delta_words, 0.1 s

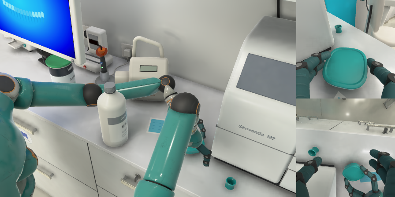R 120 674 534, 13 99 12, -91 7 40, 100, tips 0 -59 145, 12 58 146, -12 58 146. L 158 753 682, 38 50 -78, -92 10 -38, 80, tips 0 53 145, 12 -38 147, -12 -51 146. Camera 801, 0 63 77, 100 0 0

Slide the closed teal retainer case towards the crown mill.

R right 0 open 1t500500500i500501501m500501501 L right 22 up 1 away 19 ccw 9 tipright 1 close 14t500495500i500498500m500509500
